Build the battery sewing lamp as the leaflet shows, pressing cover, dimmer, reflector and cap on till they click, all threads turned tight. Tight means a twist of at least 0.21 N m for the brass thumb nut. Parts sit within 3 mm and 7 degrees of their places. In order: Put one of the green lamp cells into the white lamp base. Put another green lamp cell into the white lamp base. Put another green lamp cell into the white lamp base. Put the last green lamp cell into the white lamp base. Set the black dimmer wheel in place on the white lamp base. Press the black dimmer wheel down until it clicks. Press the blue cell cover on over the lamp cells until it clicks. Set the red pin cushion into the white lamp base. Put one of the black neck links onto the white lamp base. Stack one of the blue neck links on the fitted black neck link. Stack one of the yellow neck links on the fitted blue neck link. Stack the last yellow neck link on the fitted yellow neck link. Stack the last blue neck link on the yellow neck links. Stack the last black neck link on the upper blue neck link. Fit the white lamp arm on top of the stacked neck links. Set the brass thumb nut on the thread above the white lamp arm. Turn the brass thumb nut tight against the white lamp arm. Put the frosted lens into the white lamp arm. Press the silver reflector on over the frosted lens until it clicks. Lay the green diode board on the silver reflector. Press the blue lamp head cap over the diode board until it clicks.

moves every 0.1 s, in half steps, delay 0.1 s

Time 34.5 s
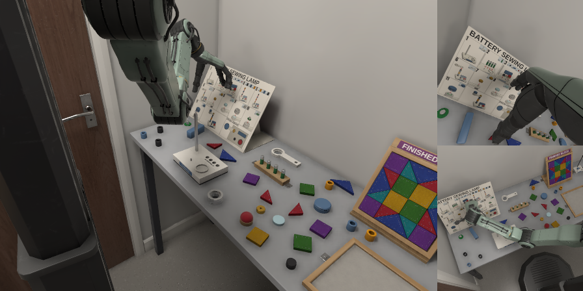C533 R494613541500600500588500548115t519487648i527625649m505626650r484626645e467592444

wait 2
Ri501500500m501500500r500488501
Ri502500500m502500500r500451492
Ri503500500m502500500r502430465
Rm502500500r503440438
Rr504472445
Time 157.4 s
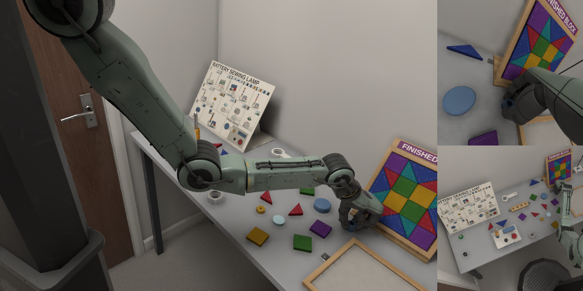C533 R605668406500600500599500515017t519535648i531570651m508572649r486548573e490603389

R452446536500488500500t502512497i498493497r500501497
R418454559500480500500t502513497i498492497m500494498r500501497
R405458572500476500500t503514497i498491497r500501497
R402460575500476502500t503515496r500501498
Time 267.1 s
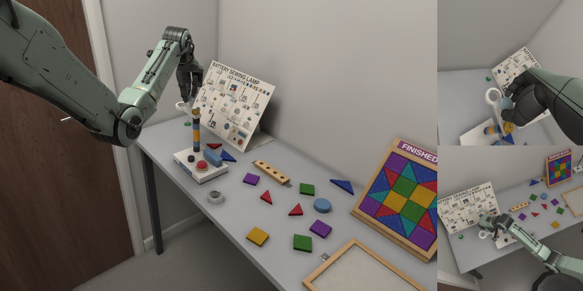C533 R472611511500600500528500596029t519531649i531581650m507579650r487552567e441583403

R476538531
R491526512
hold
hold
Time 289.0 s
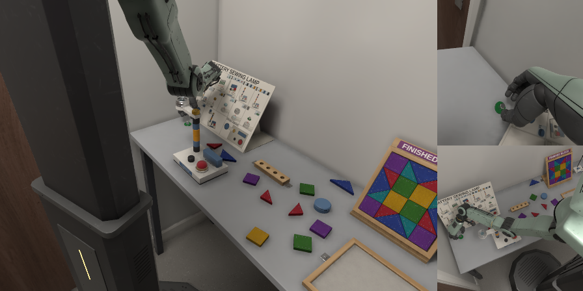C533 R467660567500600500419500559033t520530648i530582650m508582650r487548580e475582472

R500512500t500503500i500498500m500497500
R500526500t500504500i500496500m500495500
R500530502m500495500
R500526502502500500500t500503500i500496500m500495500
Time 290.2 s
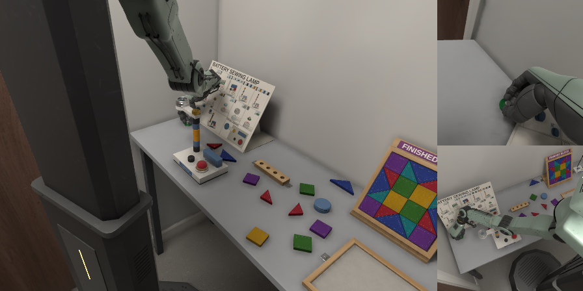C533 R467668567500600500419500559010t520540648i530570650m508568650r487548580e476579475

Rt500501500i500499500m500498500
Rt501506498i500498499m500496498r500500498
Rt502510497i499495498m499494497r500500496
Rm500496498
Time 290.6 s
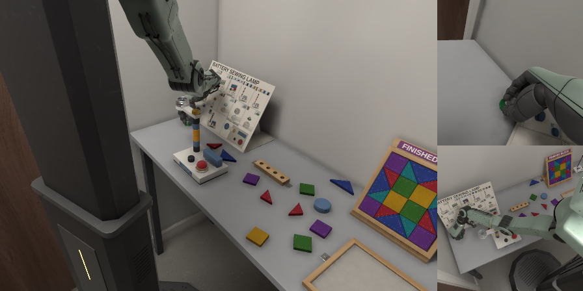C533 R467668567500600500419500559008t519541648i531569650m508566649r487548579e476579475

Rt501507498r500500496
Rr500500497
R502496500r500500497
R502472499r500501497
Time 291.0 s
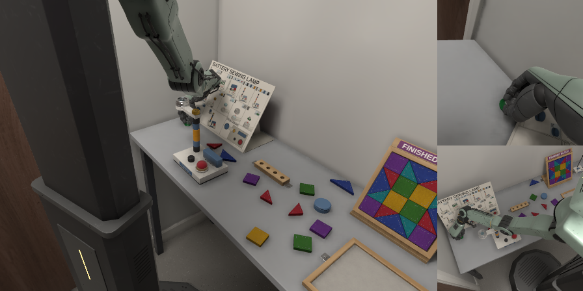C533 R467668567500600500419500559006t520542648i531569650m508565649r487548574e476579475

R503446495500502500500
R506438485500508500500t501508498i499494498r500501497
R511438478500512500500t501509497r500501497
R512440474498514501500t502510497i499493498m499496499r500501497
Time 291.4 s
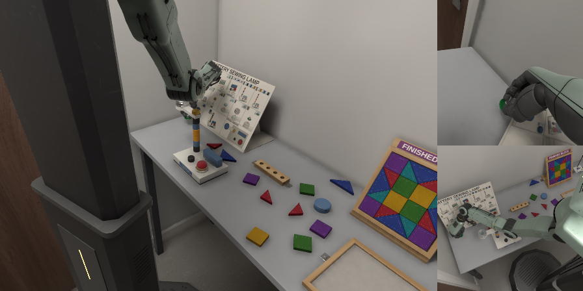C533 R468657565500600501422500562006t520542648i531569650m508565649r487550571e475584469

R514442475498514501500t502511497r500501498
R517434473500516500500r500501498
R518424467498518500500r500501499
R520416461498520500500i498492497
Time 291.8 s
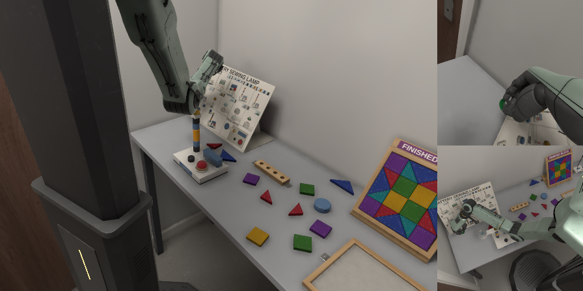C533 R472642559500600501430499571005t520543648i531569650m508565649r487551568e474590459

R522406458498524500500
R523400456498526501500
R522398452498528501500
R517402445498530500500
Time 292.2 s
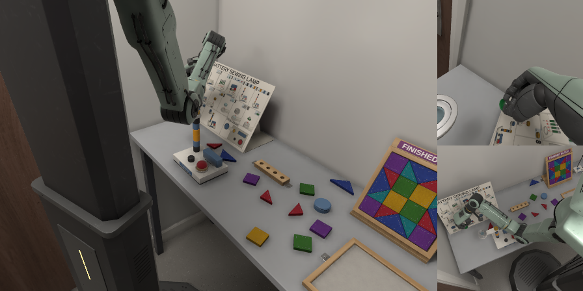C533 R477618548500600501447499585005t520543648i531569650m508564649r487551567e473595450

R502426431498536500500
R486450421498544500500
R473474413498548500500
R460496408498550501500
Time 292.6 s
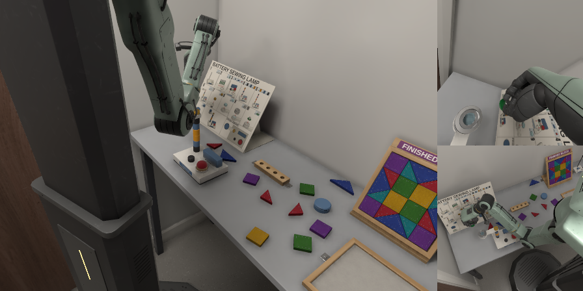C533 R476606534500600501472499596005t520543648i531569650m508564649r487551567e470598441

R460514418498544501500
R473528440498532500500
R485528468498518500500
R495514488
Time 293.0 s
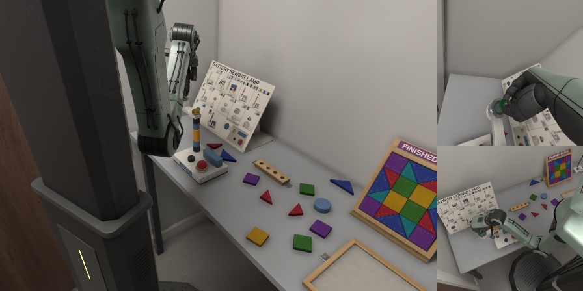C533 R468610517500600500502500600005t520543648i531569650m508564649r487551567e462603418

hold
hold
Rt501510497m500498499
R498502500502500500500
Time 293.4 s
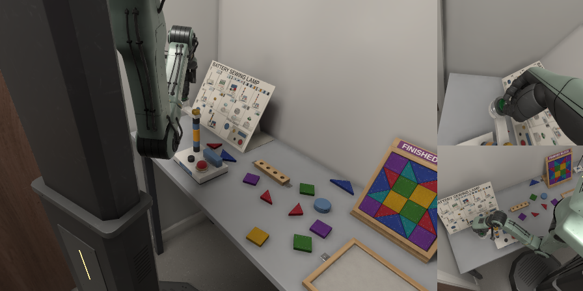C533 R468611517500600500502500600005t520543648i531569650m508564649r487551567e462603418

R496506499504502501500
R497510497505500503500
R498510500504500501500
R500510500
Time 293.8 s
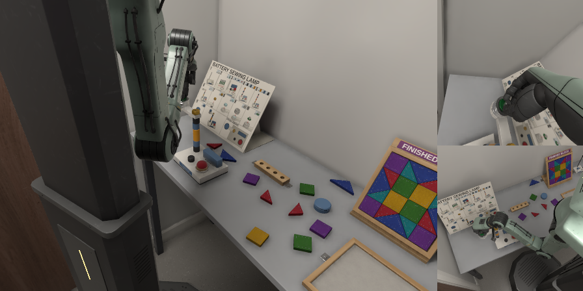C533 R468612517499600503502497600005t520543648i531569650m508565649r487551567e461603414

hold
hold
hold
R500500500t501505499i499496499m500499500
Rt500501500i500499500m500499500
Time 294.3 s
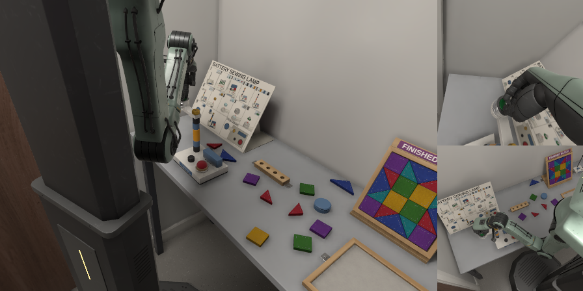C533 R468613517499600503502497600006t520542648i531569650m508565649r487551567e461603414

Rt500499500i500501500m500501500
hold
Rt500499500i500501500m500502500
Rt500498500i500501500m500502500
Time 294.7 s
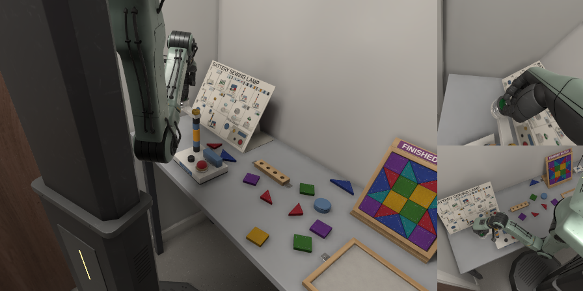C533 R468613517499600503502497600008t520541648i531571650m508566649r487551567e461603414

R500498500t500494500i500505500m500506500r500500501
R500490498t500489500i500510499m500515500r500498506
R508472494500502500500t500484500i500511499m500516500r500499506
R520460484500506500500t500487500i500511500m500514500r500499506
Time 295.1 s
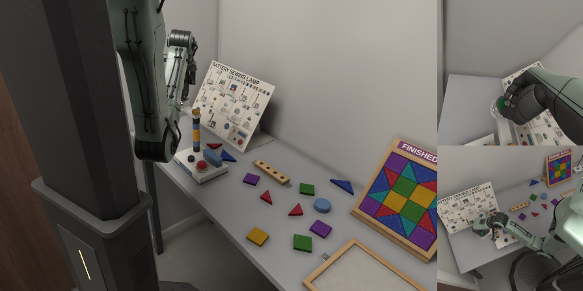C533 R468611517499600503503497600024t519534648i531578650m508576649r487550571e461603414

R552480461500518500500t500489500i500510500m500511500r500499506
R587508438498528501500t500491500i500510500m500510500r500499506
R600520425498532501500t500490500i500511500m500510500r500499504
R601522423498534500500t500490500i500510500m500510500
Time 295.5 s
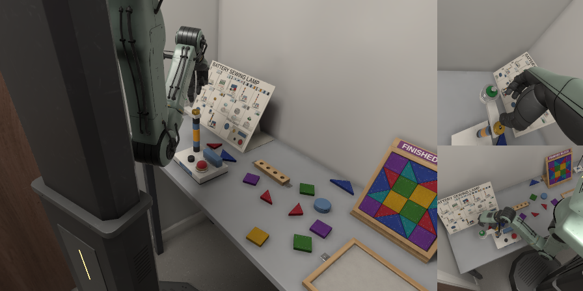C533 R482609507498600503518498598052t519520648i531591650m508591650r487549578e460603411

R598524427499534498500t500494500
R597522431499532498500
R597522431497532497500
R597524431497532497500
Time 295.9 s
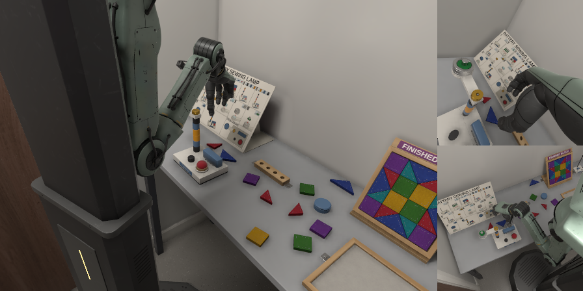C533 R504613491499600503542498591068t519512648i531599650m508599649r487549579e454602401

R595526428499532498500
R595528428499532498500
R592534432497532497500
R592538436497530497500
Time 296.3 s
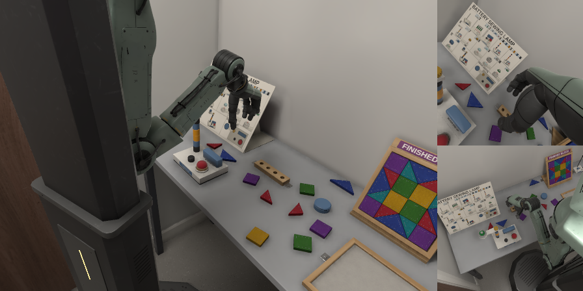C533 R525619475499600503562498578068t519512648i531599650m508599649r487549579e448602402

R589542437496528499500
R585544438498528500500
R582546440499528498500
R580548441497528497500
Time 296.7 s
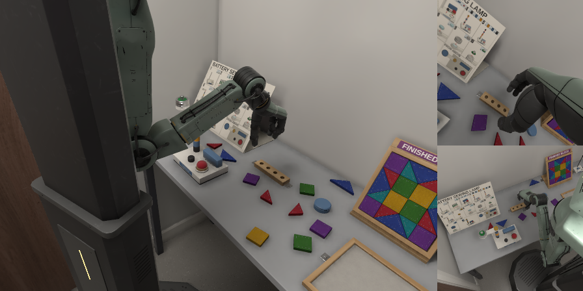C533 R546630460499600502579500561068t519512648i531599650m508599649r487549579e450602407

R578548442497526497500
R577548444499526498500
R578548442499526498500
R578550442498526500500
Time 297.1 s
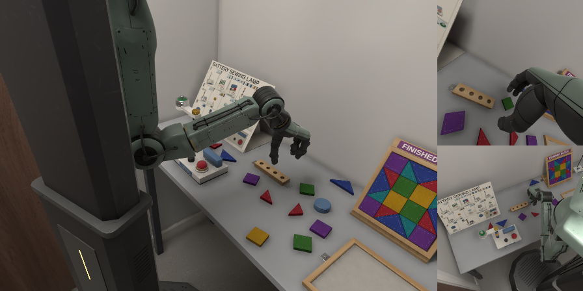C533 R561639449499600502589500546068t519512648i531599650m508599649r487549579e455603410

R579550443498526500500
R578548442497526497500
R578548442497526497500
R575548444498526500500
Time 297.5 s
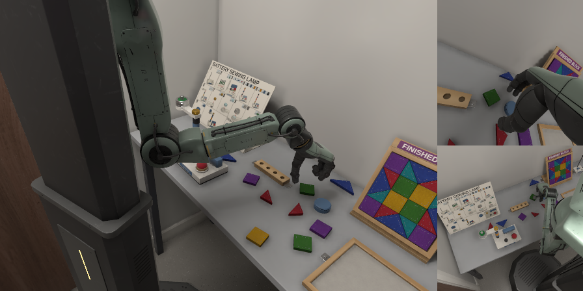C533 R578650436499600501596501528068t519512648i531599650m508599649r487549579e465603412

R560548457498520500500
R540548472499512498500
R520534486499506498500
hold
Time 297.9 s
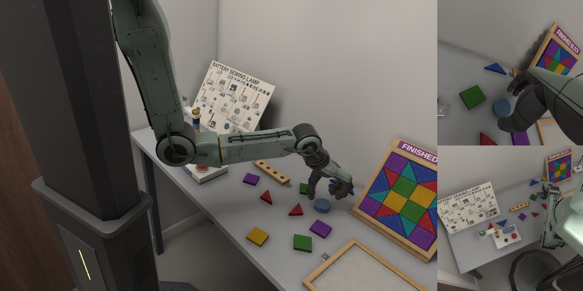C533 R590661428499600501599501516068t519512648i531599650m508599649r487549579e475602412

hold
hold
R498520500t500503500i500499500m500499500
R498540501t500507500i500495500m500496500
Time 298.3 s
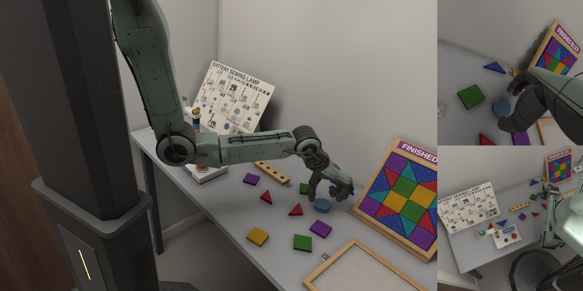C533 R590662428499600500599501515067t519513648i531599650m508599649r487549579e475602412

R498540501m500495500
R500530502i500495500m501495500
R500516500500502498500t500504500i500495500m501495500
Ri500495500m500495500
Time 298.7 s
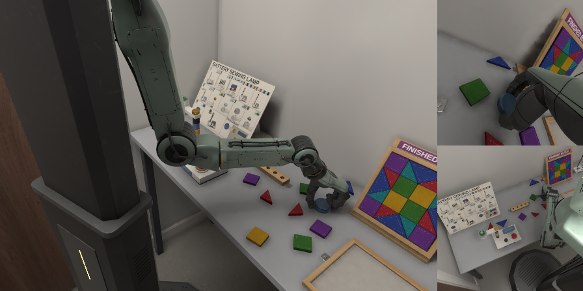C533 R589669428499600500599501515056t519519648i531593650m508594650r487549579e475602412

Rt500503500i500496500m500495500
R500500500t500503500i500496500m500495500
Rt500499500i500496500m500495500
Ri500501500m499500500
Rt501514498i499495499m500495498r500500499
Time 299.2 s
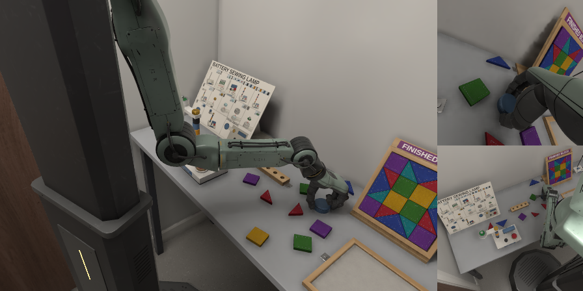C533 R589669428500600501599500514049t519520648i531588650m508588650r487549579e475602412

Rt502530494i498488497m500489496r500500496
Rt503539490i498482496m500483495
Rt503536490m499483495r500500496
Rt503536489i498480495m499481494r500500497
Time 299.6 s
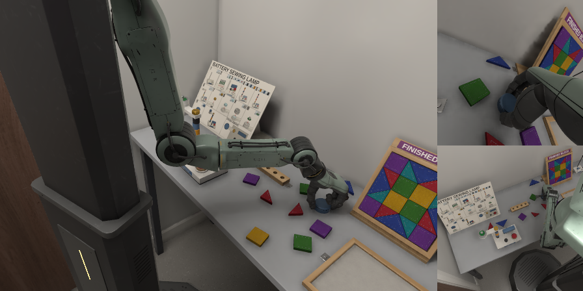C533 R589669428500600500599500514045t519524648i531588649m508588649r487549576e475602412

R498496500i498481496r500500497
R495472503500498500500r500501497
R485444511500494500500
R457432533500486500500i498480495r500501497
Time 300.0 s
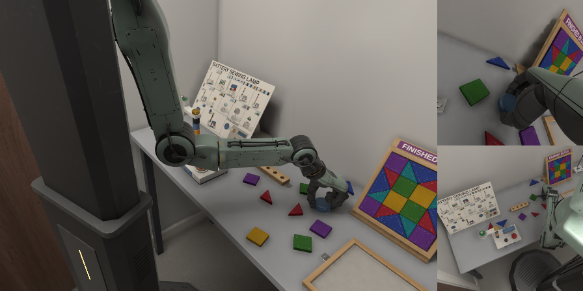C533 R589667428500600500599500515045t519524648i531588650m508588649r487549572e474602412

R427434555500478500500
R413436563500474500500r500501497
R410438567500472502500
R410438567500472502500
